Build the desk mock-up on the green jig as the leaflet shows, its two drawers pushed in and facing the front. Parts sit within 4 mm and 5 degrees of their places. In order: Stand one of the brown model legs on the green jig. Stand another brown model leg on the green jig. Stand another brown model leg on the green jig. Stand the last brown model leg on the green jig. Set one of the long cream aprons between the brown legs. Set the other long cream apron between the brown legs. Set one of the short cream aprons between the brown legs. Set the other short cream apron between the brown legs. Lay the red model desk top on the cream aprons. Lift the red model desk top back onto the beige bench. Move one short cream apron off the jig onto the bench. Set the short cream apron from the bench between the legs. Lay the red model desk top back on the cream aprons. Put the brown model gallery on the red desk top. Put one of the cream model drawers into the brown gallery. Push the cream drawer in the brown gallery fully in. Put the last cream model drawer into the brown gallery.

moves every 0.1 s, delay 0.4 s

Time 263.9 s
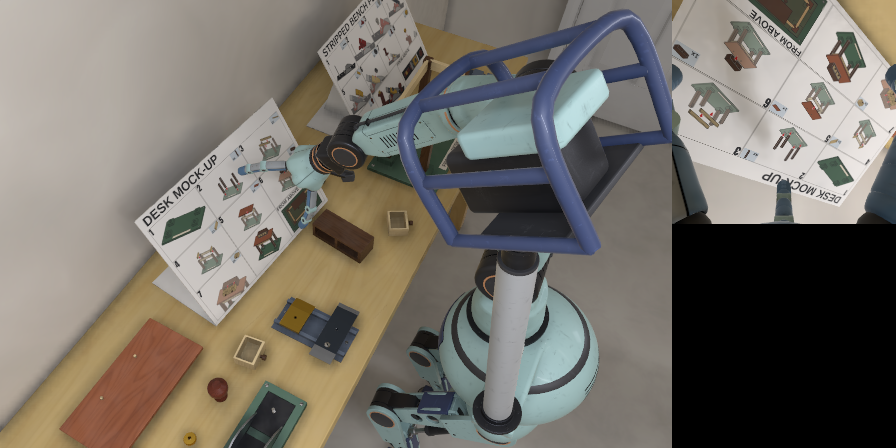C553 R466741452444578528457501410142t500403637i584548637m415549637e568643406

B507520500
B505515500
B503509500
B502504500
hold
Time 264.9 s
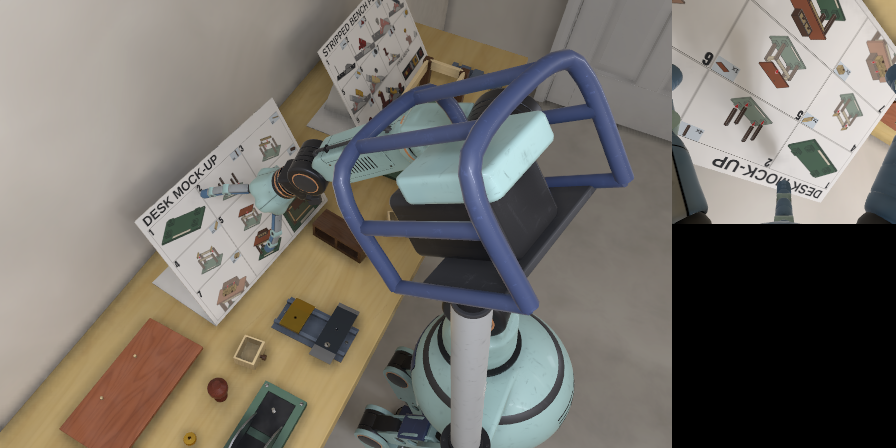C553 R454741441444578527457501410142t500403637i584548637m415549637e555643394

R496499494499499499500
R492497487497498498500
R485495476495497496500
R478493467493497495500
R474494461493496494500
R472495457493496493500
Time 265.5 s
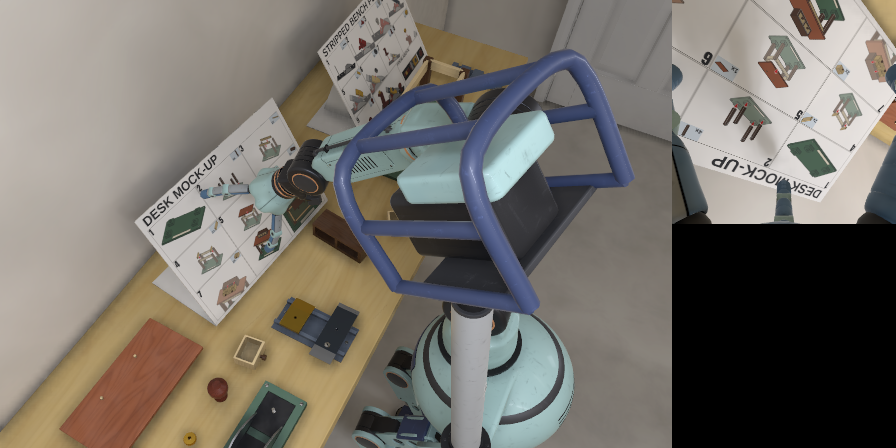C553 R453741439444579526458500409142t500403637i584548637m415549637e554643394

R471497457493496492500
R470499457493497492500
R470503458495498492500
R470506459496499492500
R470508458497500491500
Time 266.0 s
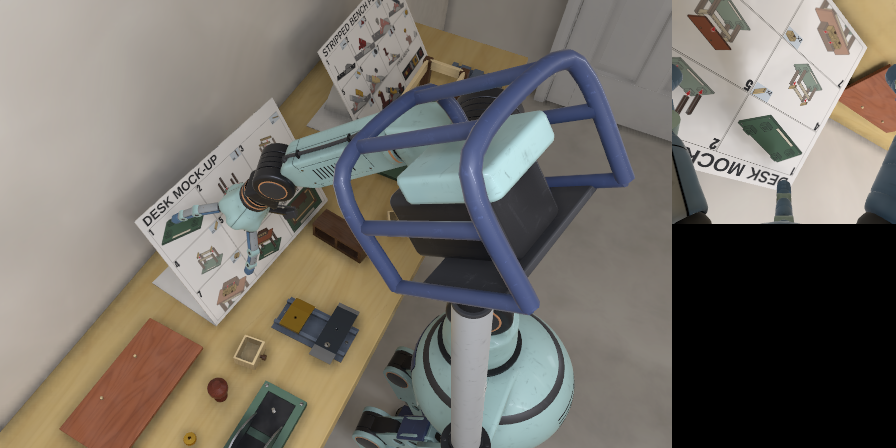C553 R440738417454588512464494407142t500403637i584548637m415549637e546645396

R470511458498501491500
R472514459500502491500
R473517459501503490500
R473521461502504489500
R474526465502504489500
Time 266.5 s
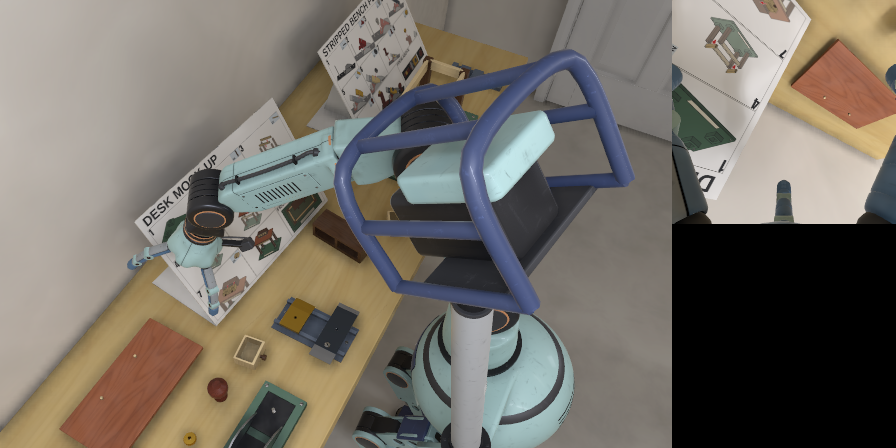C553 R426740396468595506463494407142t500403637i584548637m415549637e525652394

R474532473502504489500
R475537481503504489500
R477541489503504489500
R481540496502504490500
R488530500501503494500
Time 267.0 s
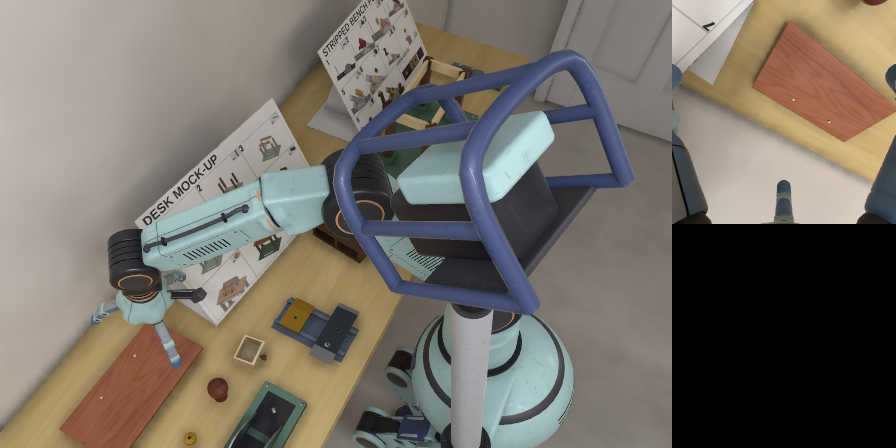C553 R412752375489599511457505410142t500403637i584548637m415549637e499671383

R494518501501502497500
R497509501
R499503500500500500500
R500500500
hold
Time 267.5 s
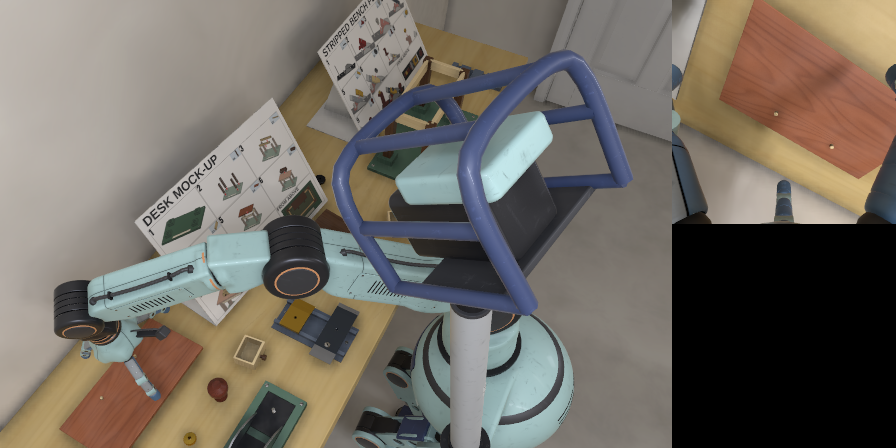C553 R403771371508599515453517413142t500403637i584548637m415549637e482697378

hold
R501503500
R503506499500499500500
R505512499
R506518500
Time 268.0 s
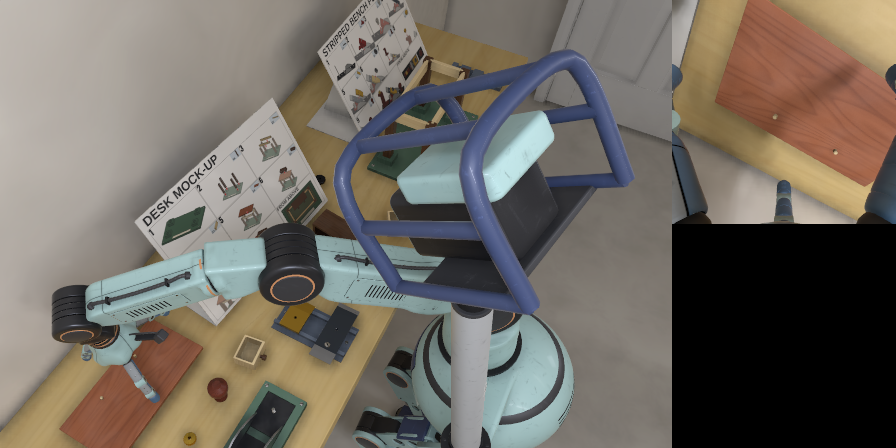C553 R402772371508598516453518414142t500403637i584548637m415549637e481697378

R505521502
R504521502
R503516502
R501509502
R500504501
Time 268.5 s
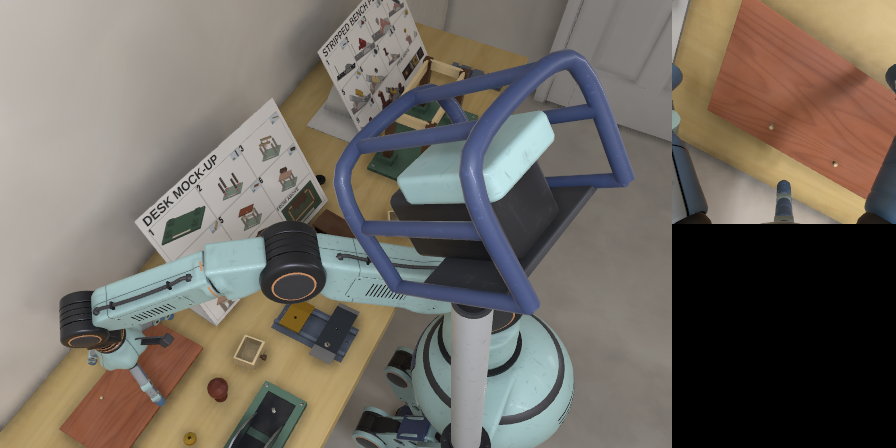C553 R405779371508598516454518413142t500403637i584548637m415549637e482696378

R500502500
hold
Rt500505504i496498504m506497505
hold
Rt500505504i496498504m507496505
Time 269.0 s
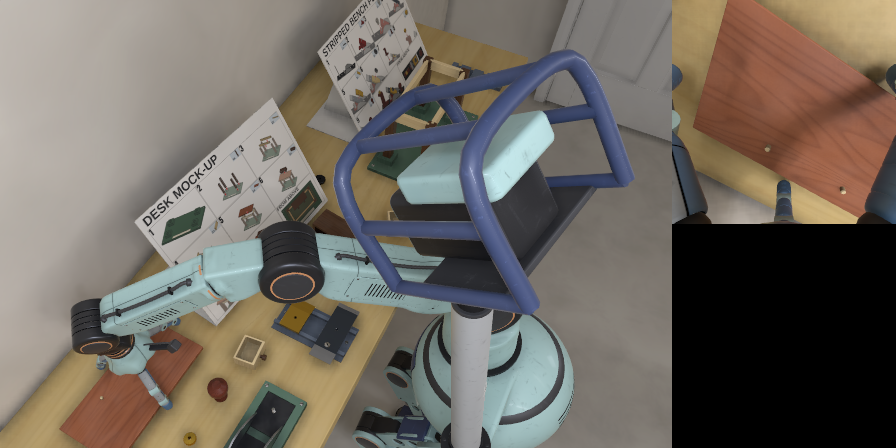C553 R405785372508598516453518413142t500403637i584548637m415549637e481697379

Rt500505503i494497504m507496504
Rt500505503i493496504m507496504
Rt500505502i497498501m502499501
Rt500503502i498499501m501500500
Rt500503502
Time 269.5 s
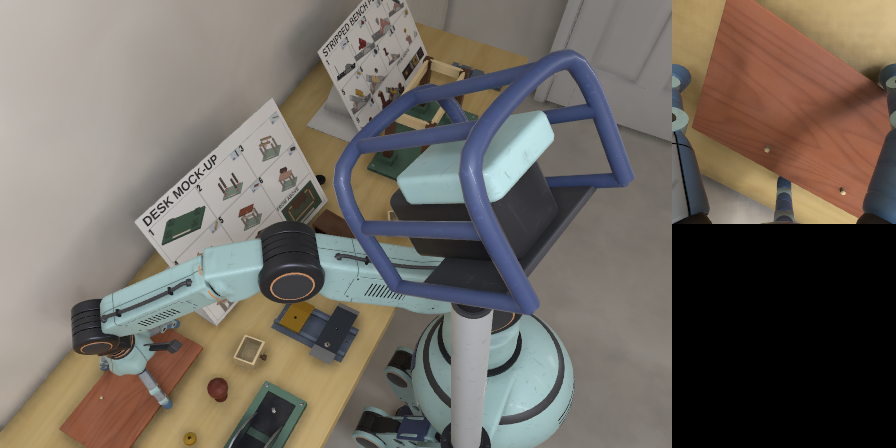C553 R405785372508598516453518413142t500408641i581547640m422545642e482697379

Ri499500500m501500500
Rt500503502m500501500
Rt500503501
Rt500503501i500501500m499500500
hold
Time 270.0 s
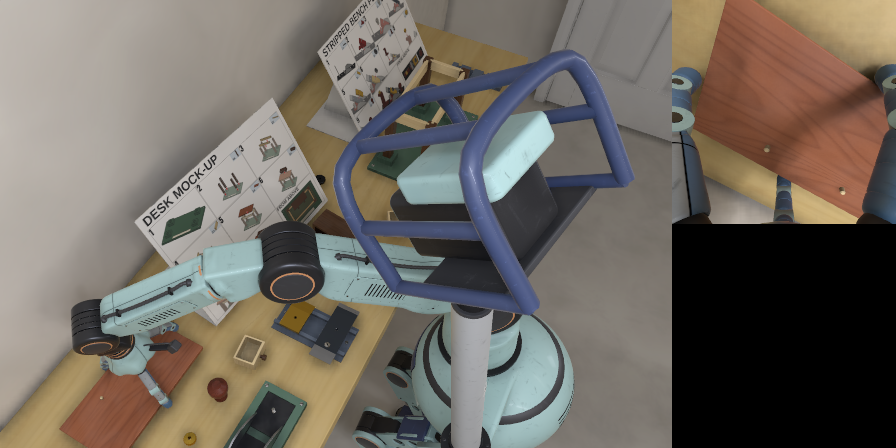C553 R405785372508598516453518413142t500416646i580546641m423544642e482697378

Ri500501500
hold
Rt500498498i496498502m505498502
Rt500504501i489494506m512493506
Rt500511503i480489508m521488508
Rt500516504i475486509m526485508
Rt500513503i475487508m526488507
hold
Rm525493506
hold
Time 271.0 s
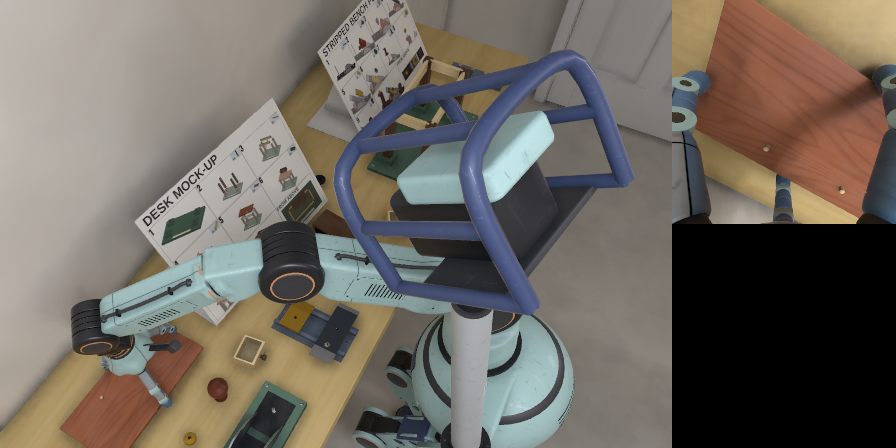C553 R405785371508598516453518413142t500425648i578542642m425539645e482697378

hold
hold
R500495500
R500488500
R501476499500499500500
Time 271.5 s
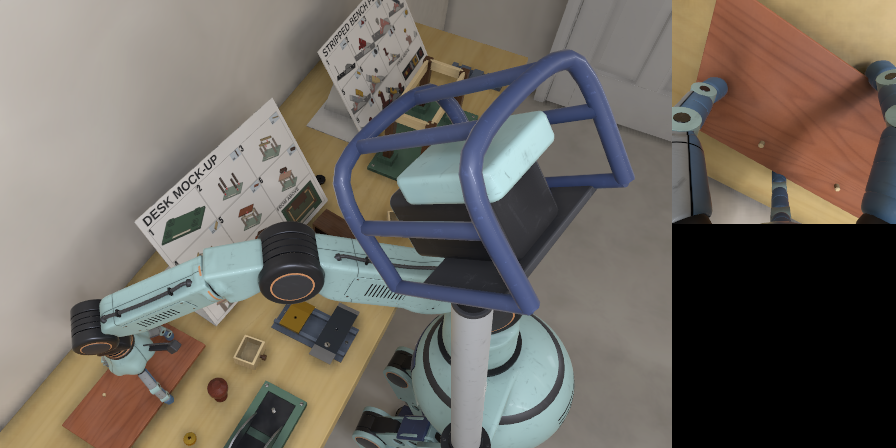C553 R405785372508598516453518413141t500434650i578538643m426535645e481697378

R504464497500498500500
R508456495500498500500
R512452494500497500500
R515450495500496499500
R516451497500496499500
R517450500500496499500
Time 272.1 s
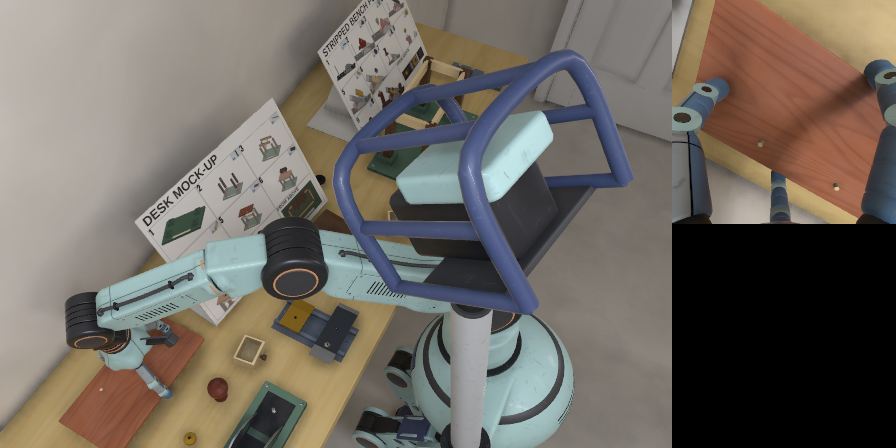C553 R407773371508598517455518413139t500435650i578536643m426534646e485690378

R518451503499496499500
R518452509499496500500
R518456516499496500500
R518458524498496499500
R517461531498497499500
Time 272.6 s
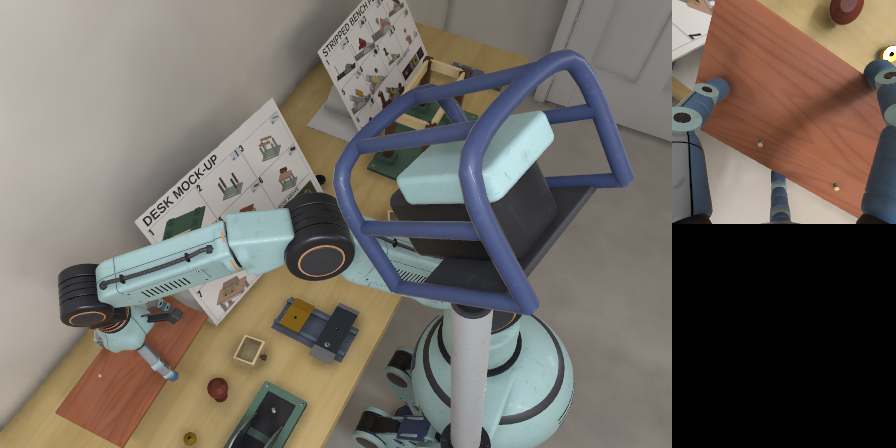C553 R415746370507598518462519410139t500435650i578536643m426534646e496675379

R517466536498497500500
R517470539498497500500
R517472541497498500500
R517474543497498501500
R517477544497498502500
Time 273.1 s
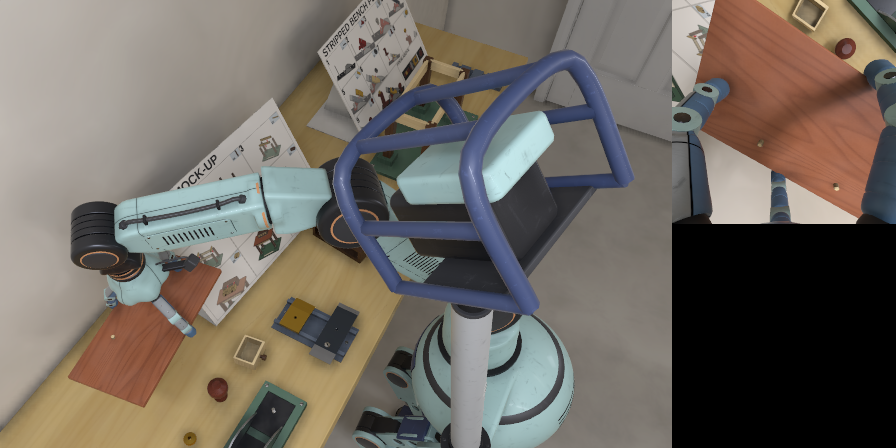C553 R426722384506599515469516406139t500435650i578536643m426534646e508663387

R517479544497499502500
R518481546497500502500i475494507
R517484546497500503500
R518487548497500504500
R518489548498501504500
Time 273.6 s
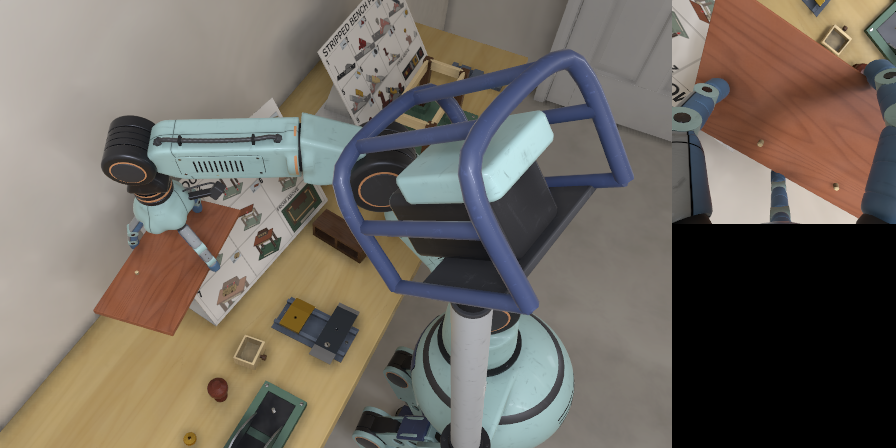C553 R434710405503599510472511405139t500435650i578536643m426533646e519655396

R519492548499502503500
R519495548499502503500
R520497547499502504500
R522497547499502503500
R524498547500503502500
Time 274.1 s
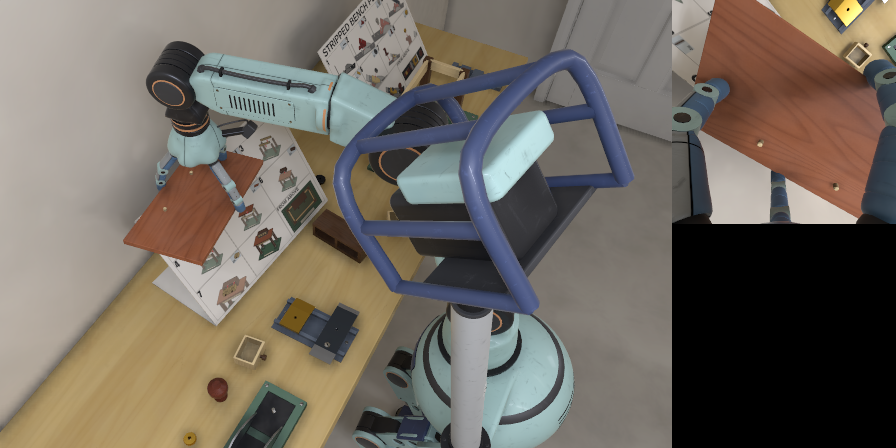C553 R443703431497600505471504404139t500435650i578536643m426533646e528652403

R525500546501503502500
R529501544501503501500
R531500540501503500500
R534500539501503500500
R535501538502503499500
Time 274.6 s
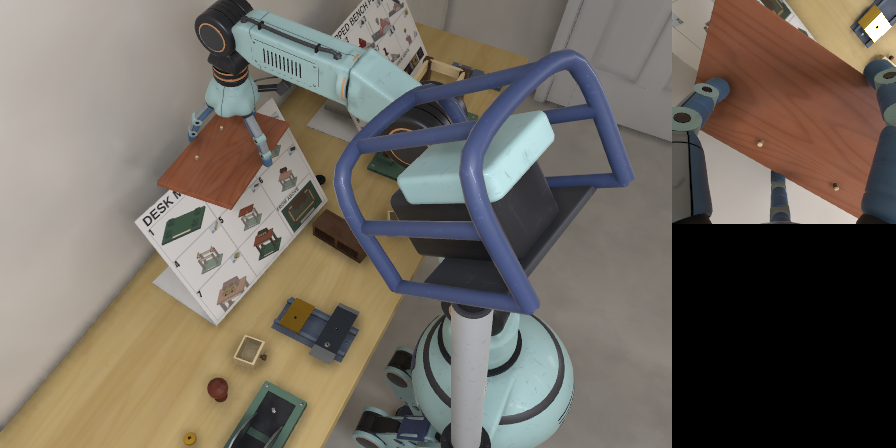C553 R456702460491600504467501406139t500435650i578536643m426533646e533651409

R536504537502503499500
R536506537501502499500
R535508536501502498500
R535510536
R535512535
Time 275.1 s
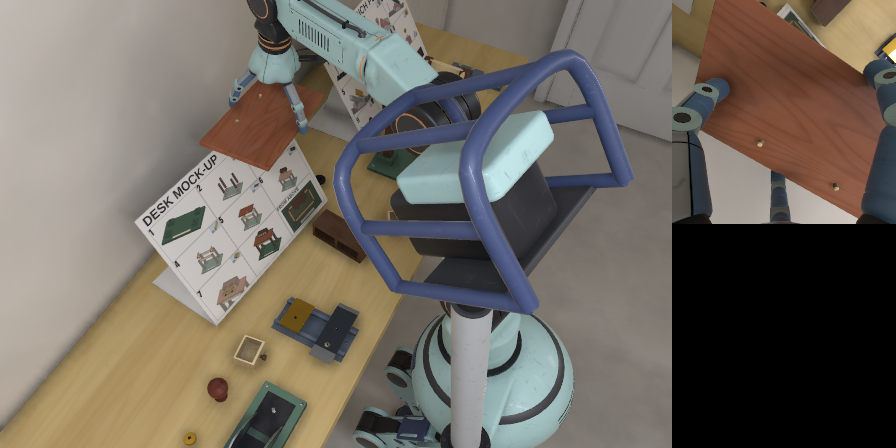C553 R474704482492599507462503408139t500435650i578536643m426533646e537651414

R535514534501501498500
R535516534
R536516534501501498500
R536517532
R536518532502501499500
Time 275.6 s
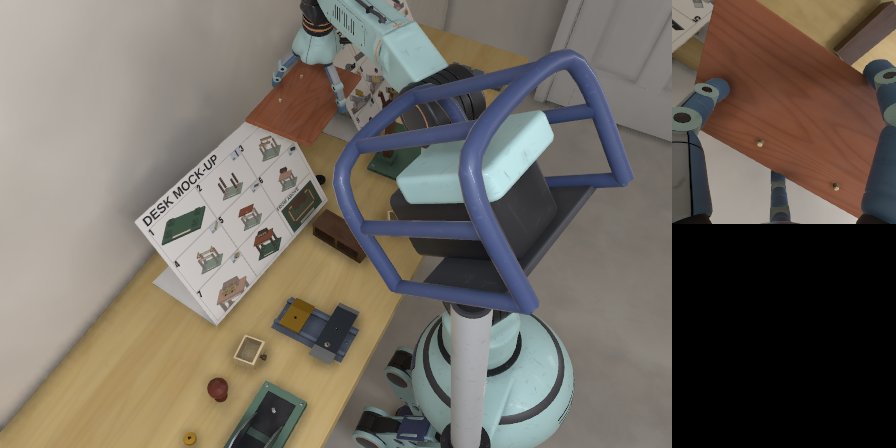C553 R493710502494600508460505409139t500435650i578536643m426533646e539653421

R537517530502502499500
R538517528501503499500
R540516527501502498500
R542516526501502498500
R543515523501502498500
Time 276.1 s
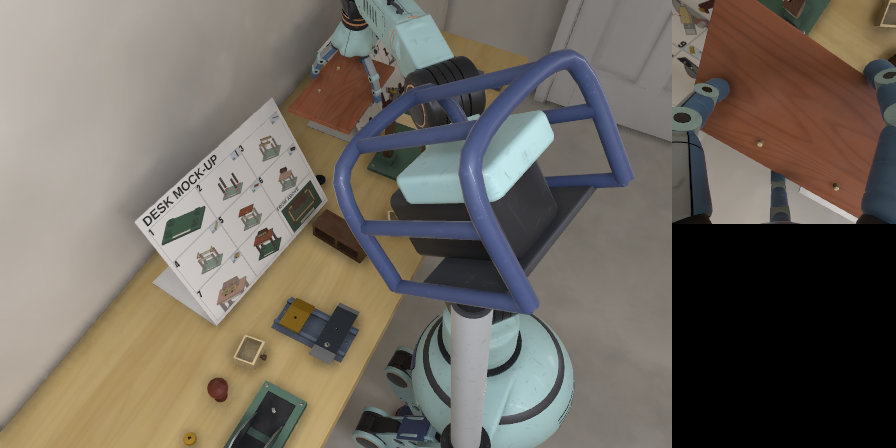C553 R511719519496599510459508409139t500435650i578536643m426533646e543656431

R543514522502502498500
R545514521502502498500
R545514520502502498500
R544512519
R540511518502501498500
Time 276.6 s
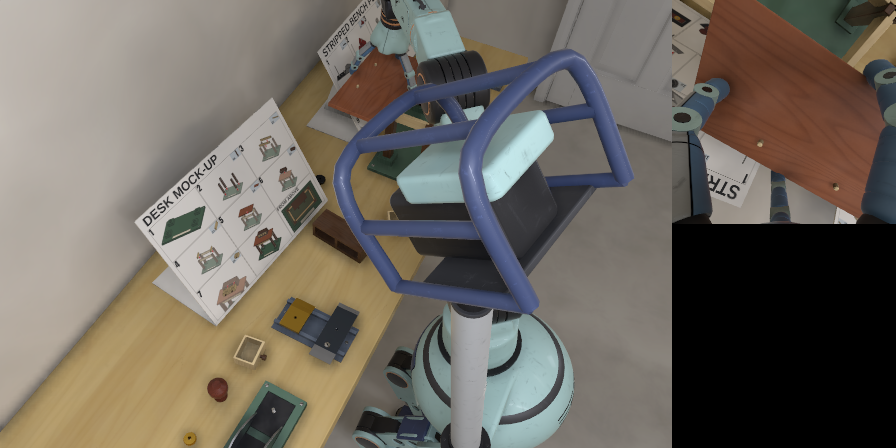C553 R533728533500599512455511411139t500435650i578536643m426533646e548661441

R530508513
R518504507
R508501503501500499500
hold
R500499499
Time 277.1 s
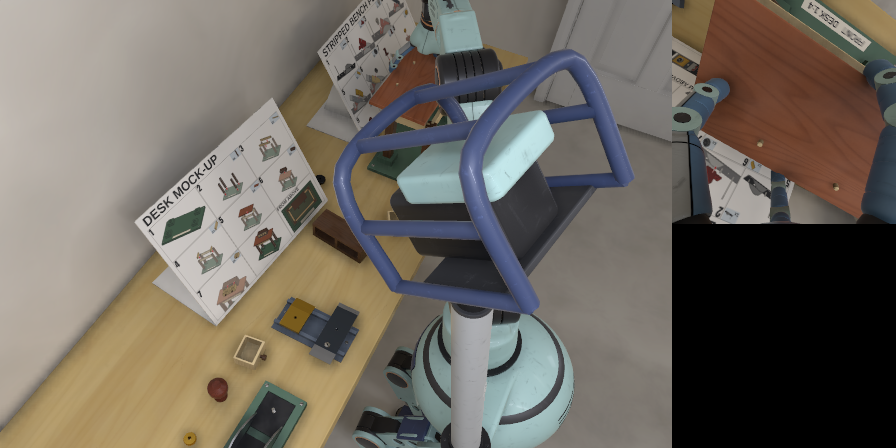C553 R556736544503599515453515413139t500435650i578536643m426533646e556665448

hold
hold
R500501499
R500503498501499500500
R500504498
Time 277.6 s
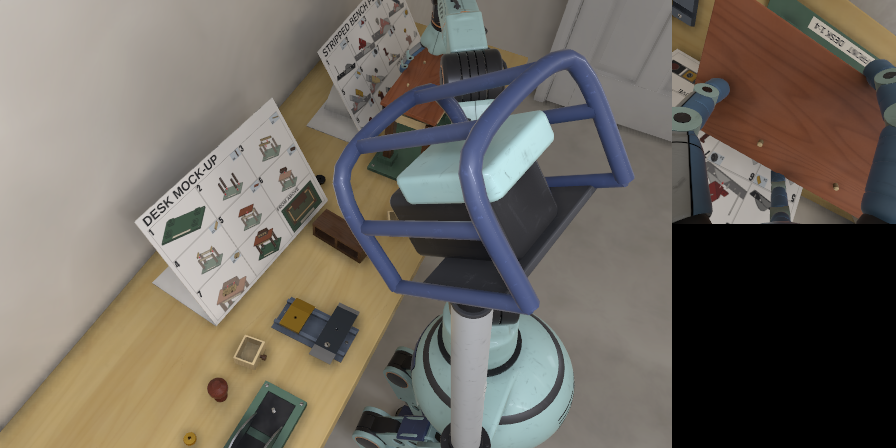C553 R560737545504599517454517413139t500435650i578536643m426533646e556665449

R501503499500500501500
R501503500
R502502500
R502501500
R502501500
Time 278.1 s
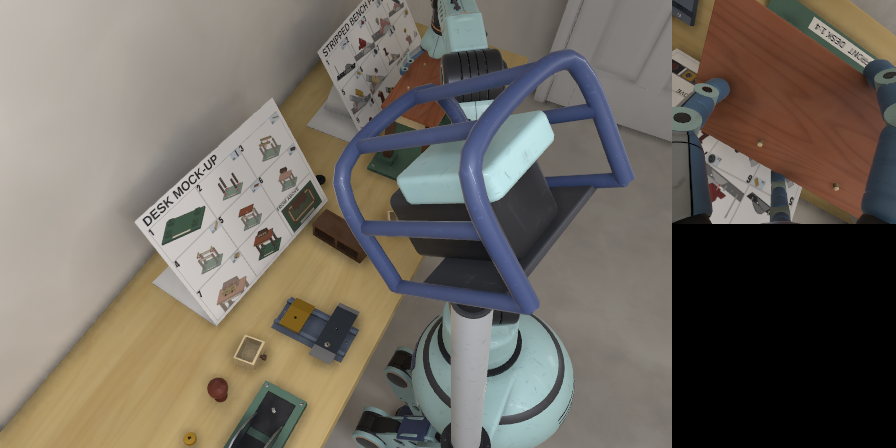C553 R560738545504598518454518413139t500435650i578536643m426533646e556665448

R501502500
R500502500499500499500
R499502500499500498500
R498502500500500497500
R497503499500500497500
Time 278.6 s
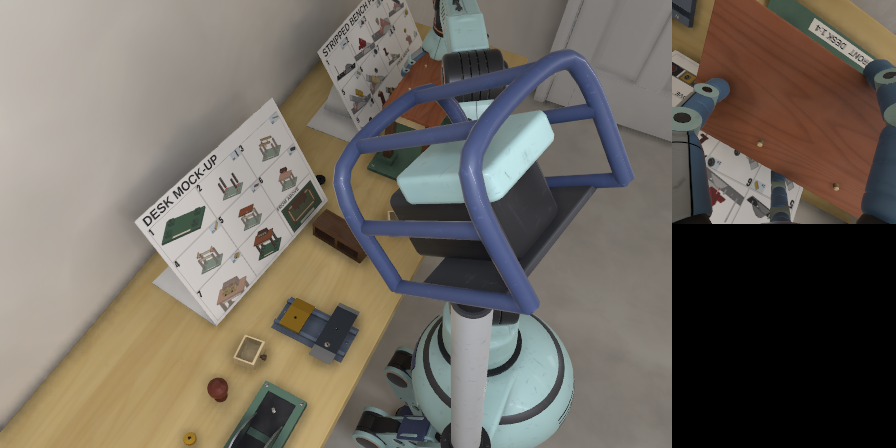C553 R561740545503598518454517413139t500435650i578536643m426533646e557665448

R497502499500500498500
R499501499
hold
hold
hold
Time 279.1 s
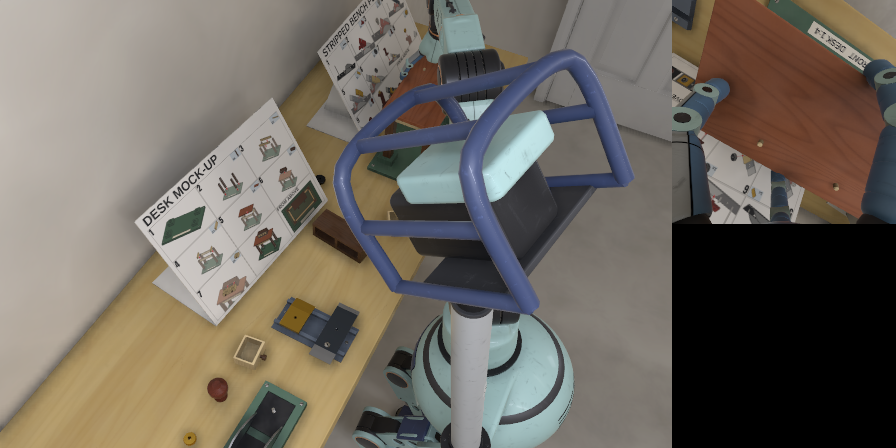C553 R560742545508598518455520413139t500435650i578536643m426533646e555665448

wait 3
R500500501
hold
R501500501
R501501501500500500500t500499500i479491507m521491506
Rt500494499i484494506m514496504
R500501501t500487497i492499504m505502502
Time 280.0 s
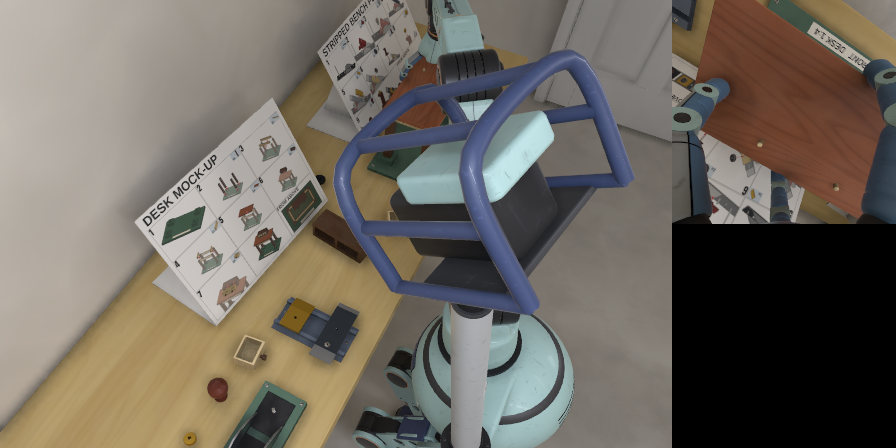C553 R560742545508598518455519413139t500435650i578536643m426533646e555666449

R501501502t500486497i495503503m502505501
R501501502t500487497i496504503m500507500
Rt500493498i494503503m501506500
R500501501t500493496i496505501m499508498
R501501501i495505500m500508498
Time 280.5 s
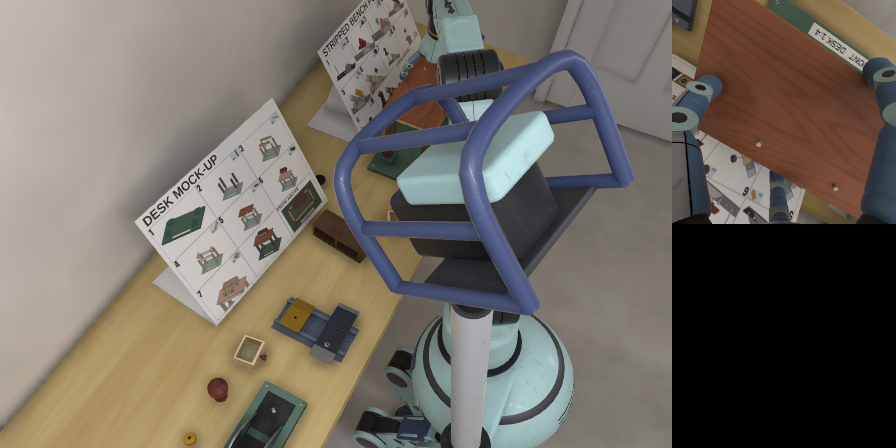C553 R560742546508598517455519413142t500423648i579537643m424534645e555666449

Ri494506500m502508498
R500501501i494505500m503506499
Rm504504500
Ri495501502
Rt500496497i499502499m501502499
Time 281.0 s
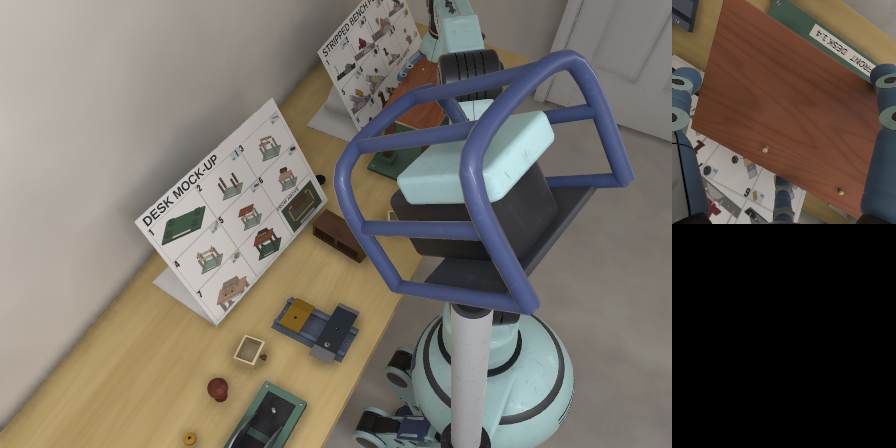C553 R561742546508598517455519413142t500413643i578545643m421545642e556666450

Ri499501499
Rt500497498i499500499m500500499
Ri500499500
Rt500495497i504502497m496501497
Ri505502497m495501497
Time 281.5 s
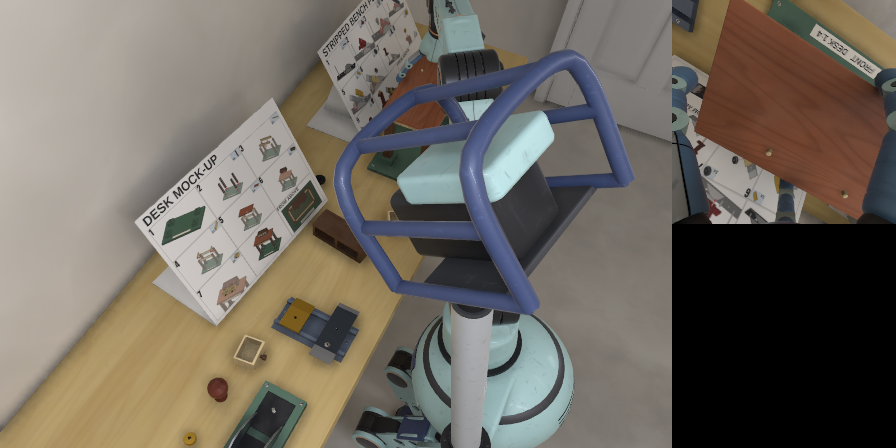C553 R561742547508598517455519413142t500409641i578548640m421550640e556667450

Rt500497498i505502497m496499498
Ri503499499m498498500
hold
Ri500499501
hold
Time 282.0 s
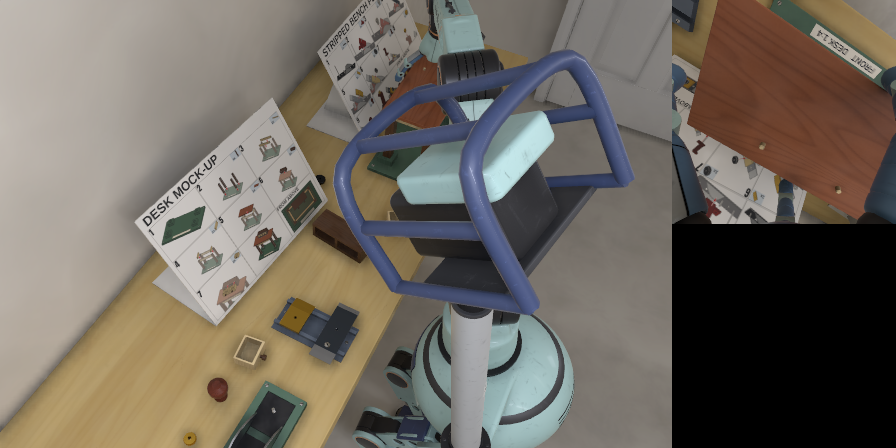C553 R561742547508598518455519413142t500404638i583550637m417549637e556666450

hold
hold
hold
R499495499
R499490498t500505504i493496505m505497504
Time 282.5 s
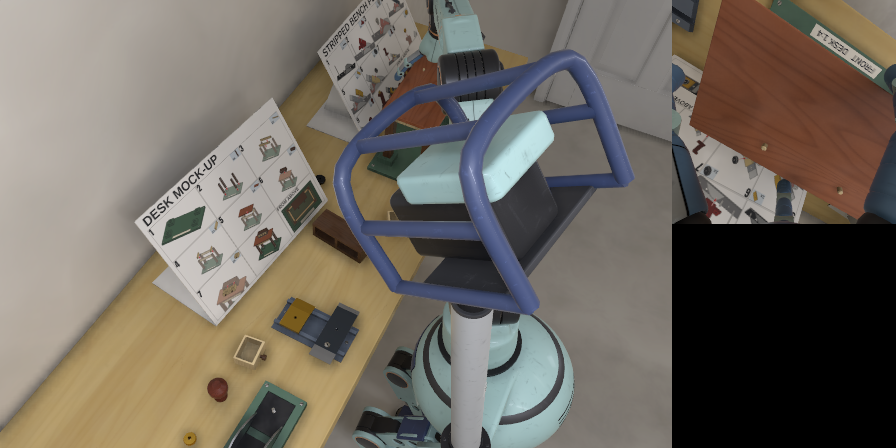C553 R561742547508598518455519413142t500404638i583548638m416548638e556666450

R498482496500501500500t500511508i488493509m511494508
R496477495501503501500t500512508i488493508
R492478493503507503500t500511505i488493505m511494506
R489482492504511504500t500510502i488493502m510494503
R486486491504514505500i490494500m509495501
